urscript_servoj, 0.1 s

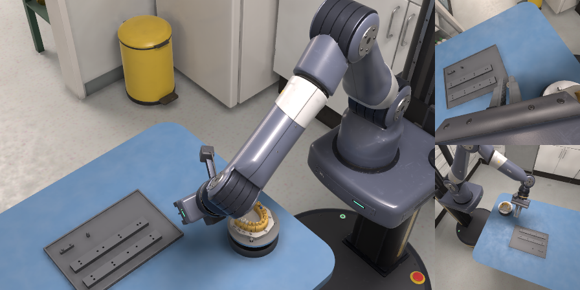R joints -8 42 77 -40 74 -61, 548 -72 118, -3 -63 -78, -100 9 -3, 9. Torso joints 513. Base. Camera 985 540 1061, -45 -54 -72, -77 64 0
servoj([-0.1338, 0.7261, 1.3471, -0.6932, 1.2934, -1.0629])
rq_move(234)
set_torso([0.513])
set_base([0.000, 0.000, 0.0000])

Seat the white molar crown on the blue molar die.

servoj([-0.2047, 0.6507, 1.4823, -0.6676, 1.3216, -0.9409])
rq_move(239)
